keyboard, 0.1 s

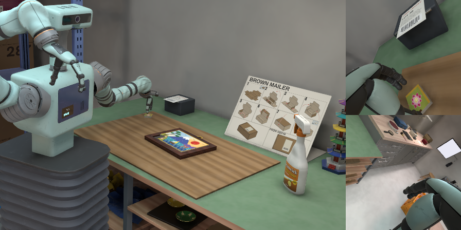R -268 338 1216, 0 100 0, 90 0 -44, 81, tips 13 -10 103, 18 89 104, 3 90 105. L -97 823 2512, 1 100 0, -16 0 -99, 52, tips 13 -7 105, 18 -72 105, 3 -71 105. Base. Camera 874, 2 32 95, 100 -5 0

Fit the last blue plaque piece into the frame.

L> a1
